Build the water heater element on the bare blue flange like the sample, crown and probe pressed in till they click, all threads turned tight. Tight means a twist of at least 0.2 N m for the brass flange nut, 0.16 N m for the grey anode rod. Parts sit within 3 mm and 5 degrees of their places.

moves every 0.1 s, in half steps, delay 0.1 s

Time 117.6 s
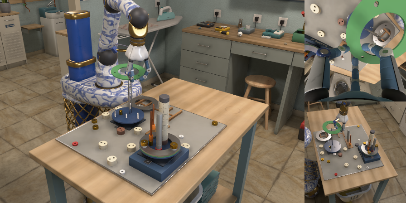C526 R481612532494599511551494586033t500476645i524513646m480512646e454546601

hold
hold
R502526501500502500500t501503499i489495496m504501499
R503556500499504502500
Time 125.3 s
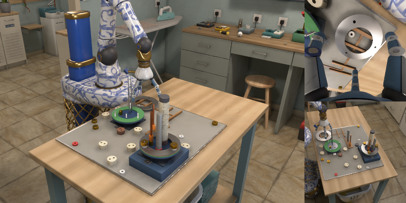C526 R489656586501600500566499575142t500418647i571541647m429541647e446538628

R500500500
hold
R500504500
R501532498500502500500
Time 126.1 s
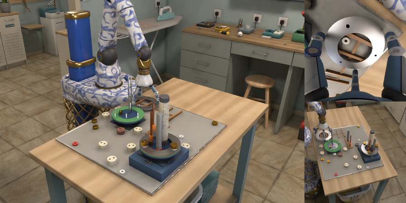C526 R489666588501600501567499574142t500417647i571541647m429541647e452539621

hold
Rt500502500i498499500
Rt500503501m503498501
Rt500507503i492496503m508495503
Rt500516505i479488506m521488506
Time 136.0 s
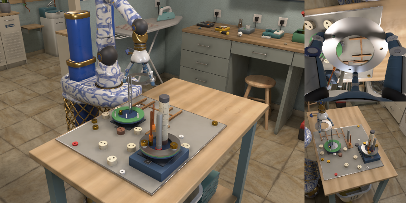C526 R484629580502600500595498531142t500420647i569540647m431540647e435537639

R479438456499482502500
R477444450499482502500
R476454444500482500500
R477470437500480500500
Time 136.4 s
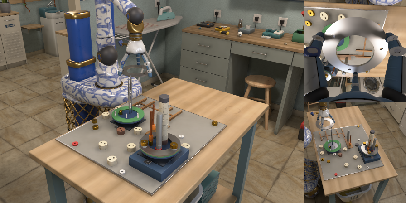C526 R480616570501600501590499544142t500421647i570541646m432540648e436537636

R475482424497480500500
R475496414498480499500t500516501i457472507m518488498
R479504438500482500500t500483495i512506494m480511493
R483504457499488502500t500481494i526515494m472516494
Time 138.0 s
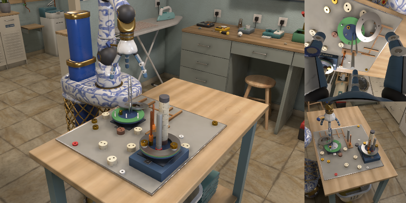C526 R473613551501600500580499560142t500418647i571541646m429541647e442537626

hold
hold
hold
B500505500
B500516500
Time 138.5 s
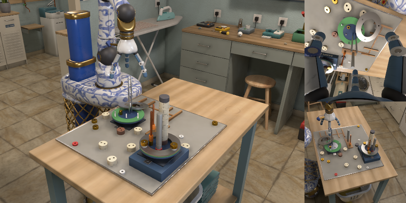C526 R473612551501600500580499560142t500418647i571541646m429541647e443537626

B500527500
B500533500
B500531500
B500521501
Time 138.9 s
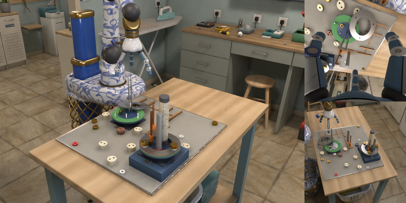C526 R480612561501600500580499560142t500418647i571541646m429541647e451537636

hold
hold
R493530505494500500500 B500500500
R494562516487498503500
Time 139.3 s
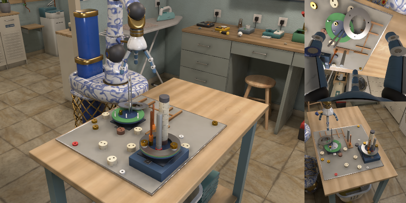C526 R482613563501600500580499560142t500418647i571541646m429541647e451537639

R492590525483498504500
R487610525479498506500
R486618530476498506500
R487612531478498505500
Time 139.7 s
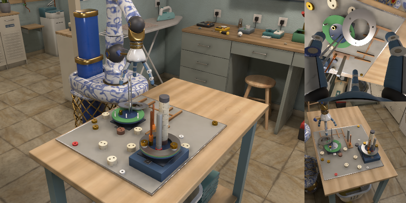C526 R480631568498599489579508561142t500418647i571541646m429541647e450537643

R489594525481498505500
R493570518486498504500
R497536510
R497512503497500500500
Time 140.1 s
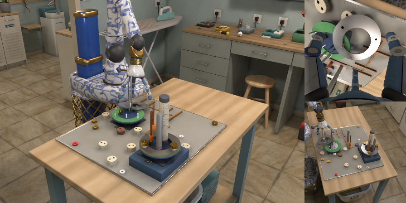C526 R478653573495597474577520560142t500418647i571541646m429541647e452537641

R500500500
hold
hold
R498504499
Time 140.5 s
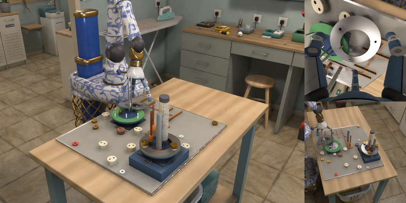C526 R478654573495596474577521560142t500418647i571541646m429541647e452537641

R500508497
R500510497499500502500
R500512497
R498512499500498503500
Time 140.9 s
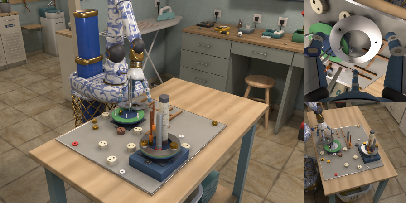C526 R478655573494596473577521560142t500418647i571541646m429541647e453537639

R497510497
R500510497
R500510497
R500510497
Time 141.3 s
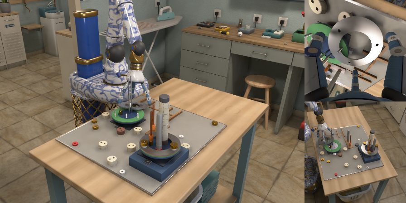C526 R477658572493596473577522560142t500418647i571541646m429541647e455538637

R500508497499500502500
R500508497
R498508499
R498508499
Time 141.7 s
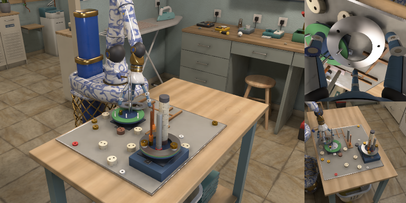C526 R477660572493596473576523560142t500418647i571541646m429541647e456538635

R500508497
R500508497
R500508497
R498510499
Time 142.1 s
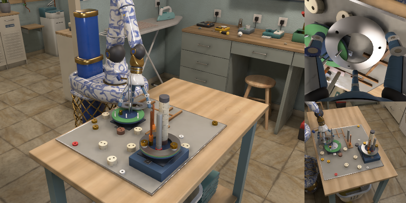C526 R477662571493596473576523560142t500418647i571542646m429541647e458539634

R500510497i499499500
R500508497
R500508497i499499501
Rm501500500
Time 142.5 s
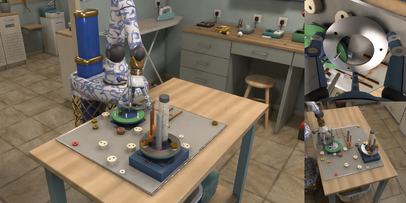C526 R477664571493596473577523560142t500417646i572542646m428541646e459539632

hold
Rt500502501i497498502
hold
Rm502499501
R500502500
R500506497i496497501
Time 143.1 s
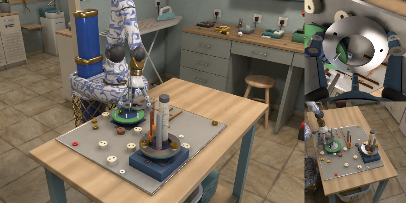C526 R477664570493596473577523560142t500417646i573542646m428541646e459539632

Rt500503501
R500500500
Ri495497502
Rm503499501
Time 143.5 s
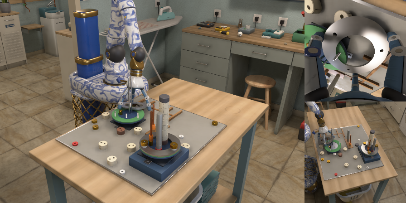C526 R477664570493596473576523560142t500418646i571541646m429541646e459539631

Rt500503501
Ri495497502
hold
Rt500507502i490494504m509495503
Rt500517504i478487506m522487506
Rt500527506i464479507m535480507
Rt500530506i460477506m538478506
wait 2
R500498500m536479505
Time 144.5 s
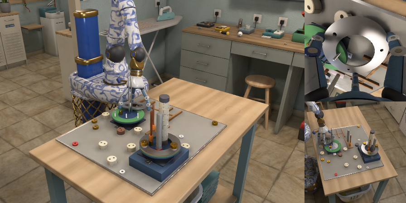C526 R477664570493596473576523560142t500419647i570540647m431540647e459539631

R500494497
R500492497
R500488500
R500484500
R500482497
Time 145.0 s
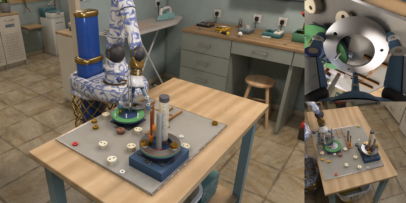C526 R477663570493596473576523560142t500420647i570540647m432540647e458539632

R500484494m536479504
R498486490t500512501
R498482490m530482502
R498478490
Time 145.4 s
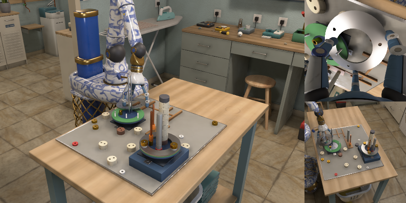C526 R477659572492596473576523561119t500447652i572535647m441535650e456538636

R497480487
R497484487t500499500i460484506m526484502
Rt500497500i462486506m523485502
Rt500494500i466488506m519488502
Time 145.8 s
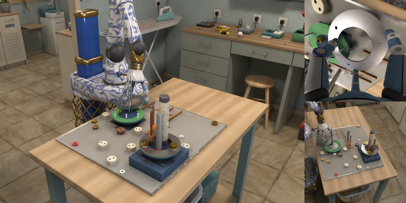C526 R477656572492596474576523561116t500449653i573534646m444534651e454538638

R500500497500500500500t500492499i469490506m515490502
hold
hold
Rt500499500
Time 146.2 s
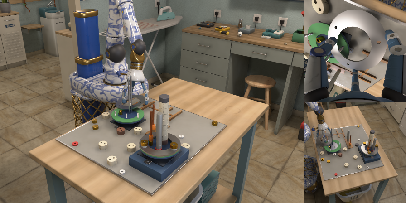C526 R477656572492596475575523562121t500441652i572535647m442533651e454538638

hold
R498500499500500500500
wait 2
Rm517492502
hold
Rt500498500i475490505m514494502
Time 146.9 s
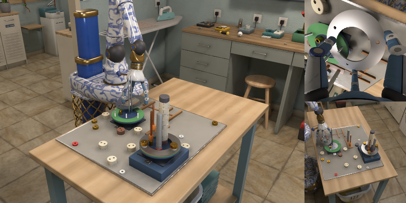C526 R477656573492596475575523562120t500441652i570534647m442532651e454538638

Rt500490498i486496504m503500501
Rt500481496i498503501m491507498
Rt500480495i502505499m488509496
Ri501505499m488508495
Rm493504497
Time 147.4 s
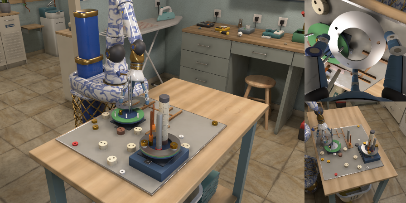C526 R477656572492596475575523562142t500421648i571539647m433539649e454538638

Rm498501499
hold
hold
hold
R490506502498494496500
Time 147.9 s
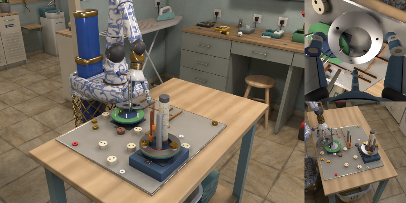C526 R477656572492596475575523562142t500417647i571541646m429541647e454538638

R482512503495488493500
R486508501495490496500
R496502499
hold
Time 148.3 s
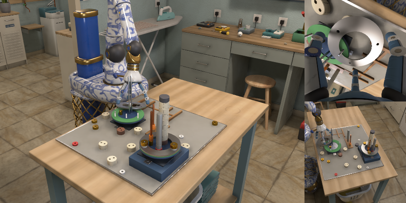C526 R475658572496596472572522566142t500418647i571541646m429541647e453537639

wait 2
R500502500
R500506497
R500508497
R500508497
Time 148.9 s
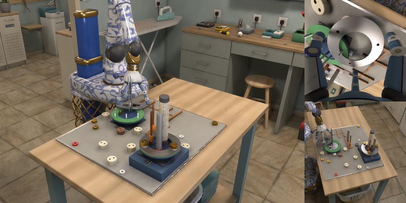C526 R475659572496596472572522566142t500418647i571541646m429541647e454538638

R498508499
R500508497
R501508498
R501506498
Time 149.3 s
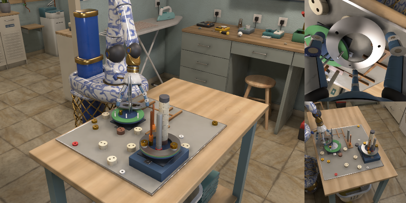C526 R474661571496596472572522566142t500418647i571541646m429541647e455538636

R498506499
R500508497
R500508497
R500508497i500499500
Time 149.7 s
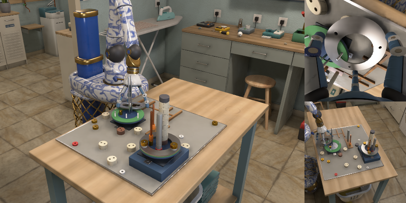C526 R474662571496596472572522566142t500417647i572542646m429541647e456538634

R500508497i499499501
R500508497t500501500
R500506497
R500506497
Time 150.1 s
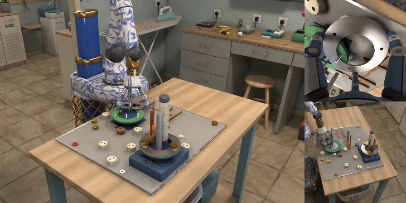C526 R474664570496596472572522566142t500417646i573542646m429541647e457539633

Ri497498501
R500500500t500502501
Ri496498502
Ri496498502m501499500
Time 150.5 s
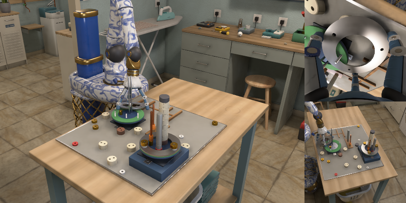C526 R474664570496596472572522566142t500417646i572542646m428541646e457539632

hold
R500500500
Rt500503501i496498502
Ri495498502m501500501
Rt500507502i491495503m509496503
Rt500517505i478487506m523487506
Rt500527506i465479507m536479506
Rt500530506i461478506m538478505
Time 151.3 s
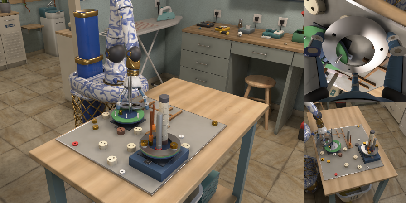C526 R474664570496596472572522566142t500419647i570540647m432539647e457539633

Rm536479505
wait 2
R500498500
hold
R500496503
R500492503
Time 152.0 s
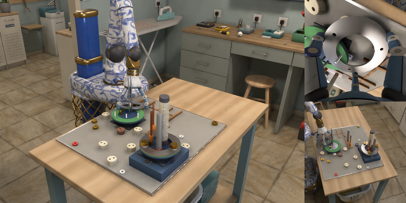C526 R474664571496596472572523566142t500419647i570540647m432539647e457539633

R499492502
R500492500
hold
hold
